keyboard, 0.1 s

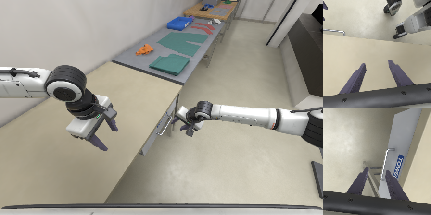R 92 593 364, -27 91 31, -81 -39 43, 53. L -200 420 201, 0 100 0, -25 0 -97, 70. Base. Head 0 50. Camera 1372, 0 77 64, 100 0 0

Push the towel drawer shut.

R> d7 r12 s11 k2 e2 l1 z9
